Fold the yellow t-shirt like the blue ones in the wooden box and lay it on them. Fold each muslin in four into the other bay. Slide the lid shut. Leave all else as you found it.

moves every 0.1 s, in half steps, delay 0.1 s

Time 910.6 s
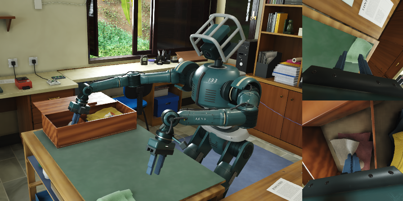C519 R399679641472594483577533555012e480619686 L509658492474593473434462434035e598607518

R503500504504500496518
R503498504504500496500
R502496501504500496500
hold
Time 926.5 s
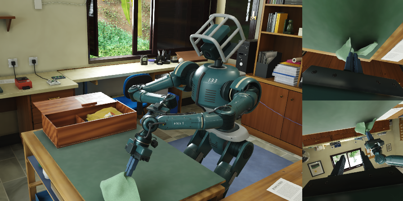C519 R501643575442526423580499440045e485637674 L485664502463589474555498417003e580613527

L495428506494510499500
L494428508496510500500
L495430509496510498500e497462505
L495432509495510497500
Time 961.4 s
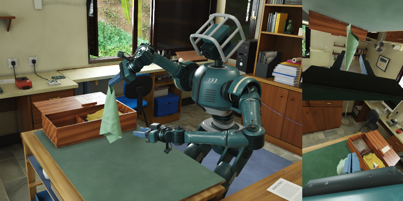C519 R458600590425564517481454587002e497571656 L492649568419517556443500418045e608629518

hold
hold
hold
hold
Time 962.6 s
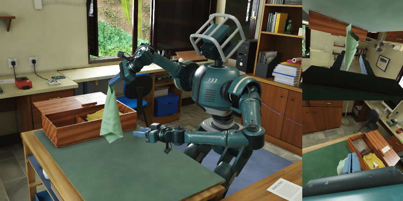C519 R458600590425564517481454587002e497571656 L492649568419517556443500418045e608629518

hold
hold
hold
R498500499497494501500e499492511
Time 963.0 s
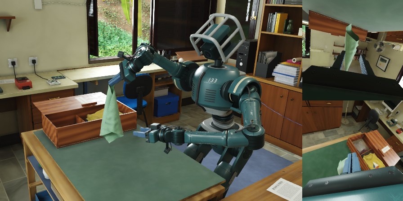C519 R458600590425564517481454587002e497571656 L492649568419517556443500418045e608629518

R498500499495490502500
R496500498492484503500
R496498496488480505500
R493498496487476504500
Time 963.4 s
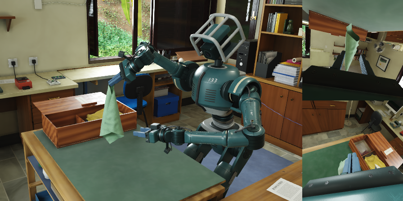C519 R458601590423563509475457587002e496570659 L492649568419517556443500418045e608629518

R493500496485474504500
R494500495485474504500
R494500495484472505500
R496500496482472504500
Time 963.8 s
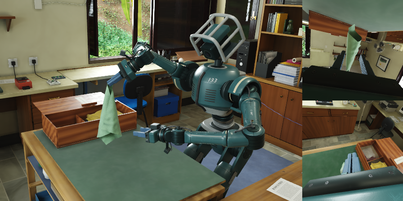C519 R456600589421561488461466585002e491572670 L492649568419517556443500418045e608629518

R495500497483474503500
R495500497484474501500
R496500496484472501500
R495500497483472503500
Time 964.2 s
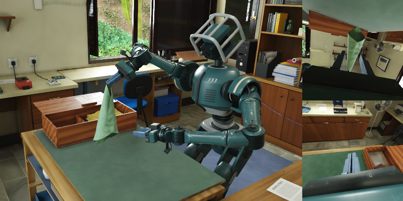C519 R455600588425556465445475580002e487576681 L492649568419517556443500418045e608629518

R495500497483472503500
R496502498484472501500
R497500496484472501500
R496500498484474501500
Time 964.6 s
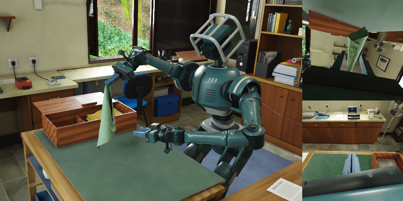C519 R454601587435548442428485568002e485584695 L492649568419517556443500418045e608629518

R496500498484474501500
R496500498487474500500
R496500498487478500500
R496498498489482499500
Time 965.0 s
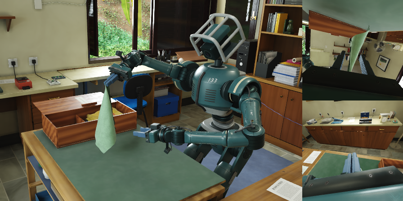C519 R453601587446542427418490556002e484589701 L492649568419517556443500418045e608629518

R498500499493488501500
R500500500496494500500
hold
hold
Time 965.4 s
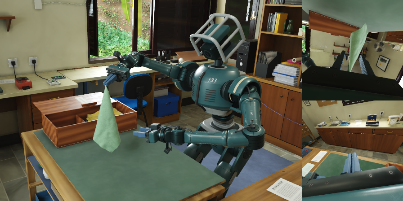C519 R453600586453537420413494548002e484592704 L492649568419517556443500418045e608629518

hold
hold
hold
hold
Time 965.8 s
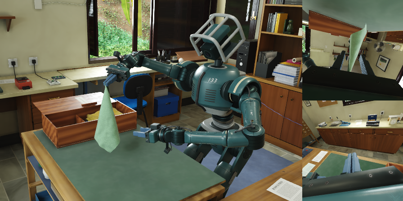C519 R453600586453537420413494548002e484592705 L492649568419517556443500418045e608629518

hold
hold
hold
hold
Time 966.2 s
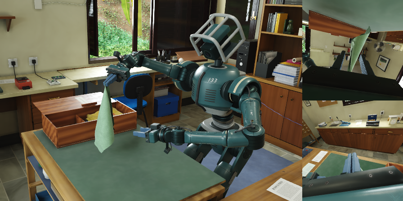C519 R453600586453537420413494548002e484592704 L492649568419517556443500418045e608629518

hold
hold
hold
hold
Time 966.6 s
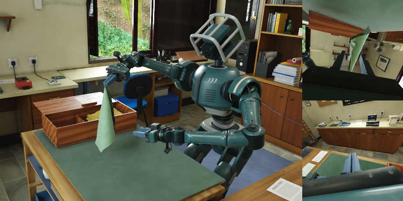C519 R453600586453537420413494548002e484592704 L492649568419517556443500418045e608629518

hold
hold
hold
hold
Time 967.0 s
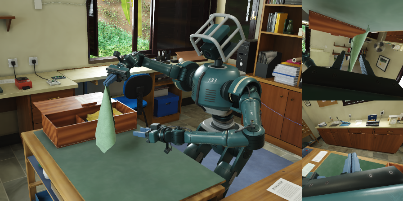C519 R453600586453537420413494548002e484592704 L492649568419517556443500418045e608629518

hold
hold
hold
hold
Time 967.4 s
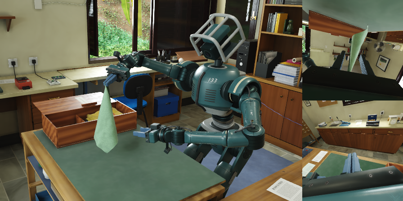C519 R453600586453537420413494548002e484592704 L492649568419517556443500418045e608629518

hold
hold
hold
hold
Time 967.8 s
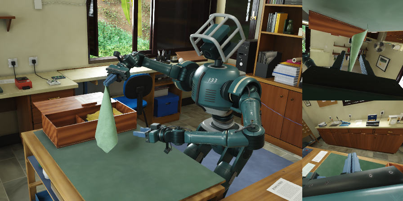C519 R453600586453537420413494548002e484592704 L492649568419517556443500418045e608629518

hold
hold
hold
hold
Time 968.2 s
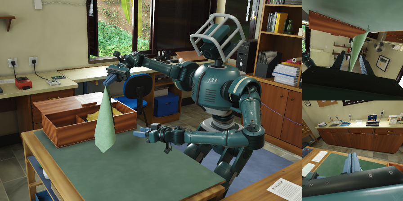C519 R453600586453537420413494548002e484592704 L492649568419517556443500418045e608629518

hold
hold
hold
hold
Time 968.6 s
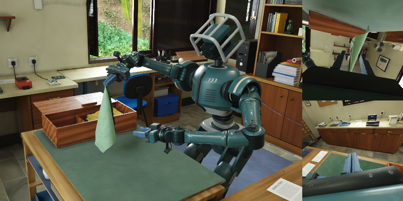C519 R453600586453537420413494548002e484592704 L492649568419517556443500418045e608629518

hold
hold
hold
hold
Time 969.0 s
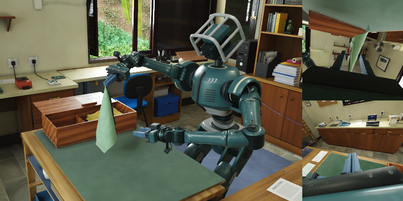C519 R453600586453537420413494548002e484592704 L492649568419517556443500418045e608629518

hold
hold
hold
hold
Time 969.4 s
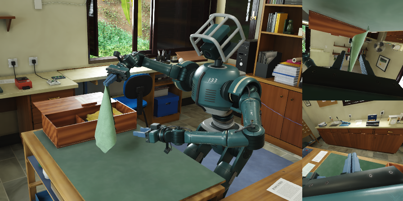C519 R453600586453537420413494548002e484592704 L492649568419517556443500418045e608629518

hold
hold
hold
hold
hold
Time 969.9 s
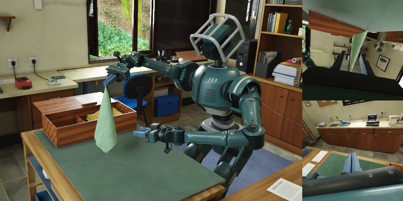C519 R453600586453537420413494548002e484592704 L492649568419517556443500418045e608629518

hold
hold
hold
hold
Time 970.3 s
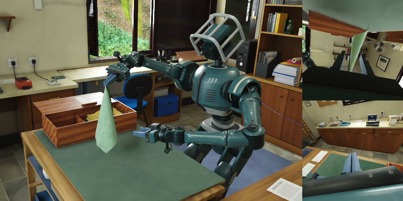C519 R453600586453537420413494548002e484592704 L492649568419517556443500418045e608629518

hold
hold
hold
hold
hold
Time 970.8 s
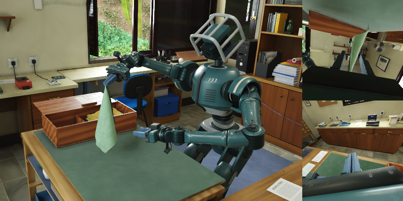C519 R453600586453537420413494548002e484592704 L492649568419517556443500418045e608629518

hold
hold
hold
L496502504
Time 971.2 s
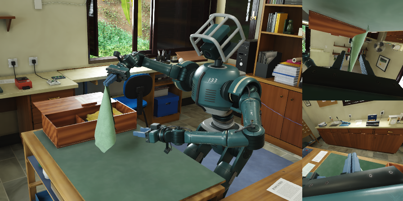C519 R453600586453537420413494548002e484592704 L492649568419517556443500418045e608629518

L488504510502498501497
L483508516
L478510520502498501494
L476510526502496501500
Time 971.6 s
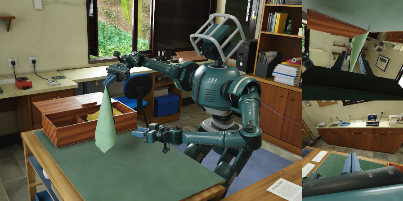C519 R453600586453537420413494548002e484592704 L488651571418516555444500417038e605630519

L472512529501496503497
L472514529499496502500
L473512527502496501497
L474510525502496501500
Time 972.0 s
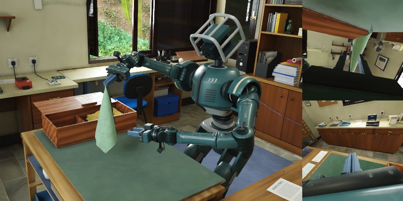C519 R453600586453537420413494548002e484592704 L483653577417515553446500416032e598633522

L478510522502496501500
L482508518499496502500
L487506513
hold
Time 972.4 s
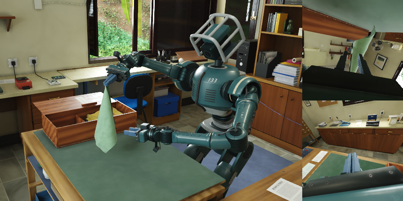C519 R453600586453537420413494548002e484592704 L478655581415514551448500414032e594636524

hold
hold
hold
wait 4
L496502504500498500497
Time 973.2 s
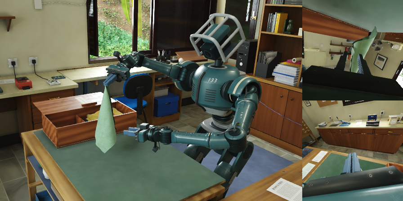C519 R453600586453537420413494548002e484592704 L478655582415514551448500414032e594636525

L489502508
L485504512
L482504518
L478504520
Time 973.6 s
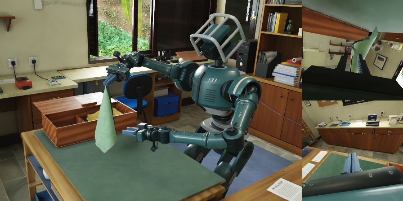C519 R453600586453537420413494548002e484592704 L476656583415514550449500414029e592636526

L476504521502498501500
L477504520500496500497
L479504519
L484502514
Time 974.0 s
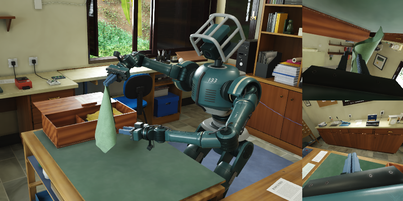C519 R453600586453537420413494548002e484592704 L470657589414514549450500413026e585637530

L488504510
hold
L499500502
hold
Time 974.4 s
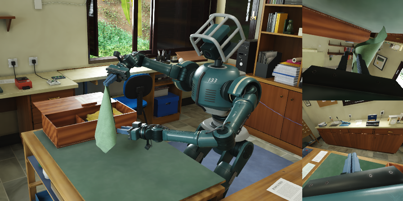C519 R453600586453537420413494548002e484592704 L469657590414514549451500413026e583637531

L500500500
hold
L496500503
L493500505
L487502507
L485502508
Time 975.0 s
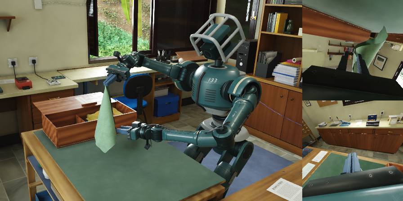C519 R453600586453537420413494548002e484592704 L468657591414514549451500413026e582637532

L481502511
L480502512
L478502512
L479502510
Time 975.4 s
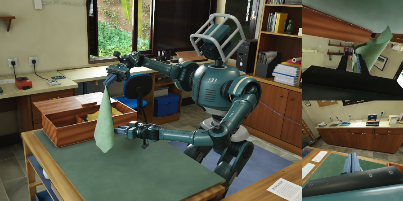C519 R453600586453537420413494548002e484592704 L464658593414514549450500413026e579638534

L481502511503500499500
L484502510
L487502507500500500500
L491502504
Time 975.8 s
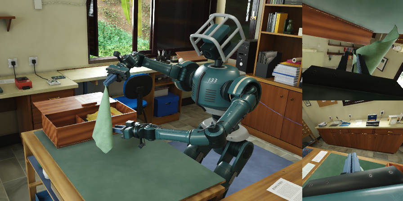C519 R453600586453537420413494548002e484592704 L460658595414514549450501413026e575638538

hold
hold
hold
L500500500
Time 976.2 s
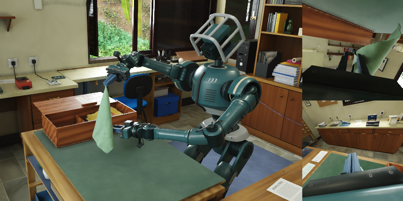C519 R453600586453537420413494548002e484592704 L459658596414514549450501413026e574639538

hold
hold
hold
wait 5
R500494500 L501498498501500503500
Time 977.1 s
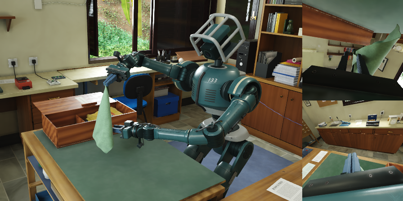C519 R453600586453537420413494548002e484592704 L459658596414514549450501413026e574638538

R500486500 L503494499503500504503
R500476500e504482500 L504492500504500506503
R500470500 L504486500504500509500
R500466500 L504484500504500511500
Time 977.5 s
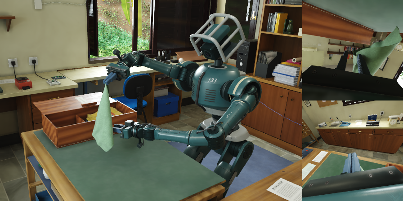C519 R453597587453537420413494548002e485589704 L460657596414510549450501413029e576643539

R500462500 L505480498505500512500
R500462500 L506478501509502513500
R502462501 L507476499508500515500
R500462500 L504476500508500515500e516552530
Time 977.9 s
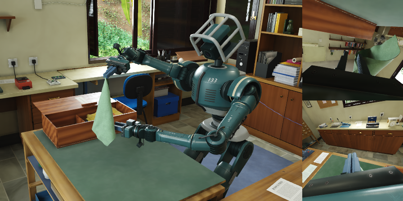C519 R453589587453537420413494548002e486586703 L461652595413499550450500413029e580651542

R500462500 L503476499510500516500e512552538
R500462500 L501476498510500516500e509548540
R500462500 L503472499511500519500e508542542
R500462500 L503470499511500519500e503540547
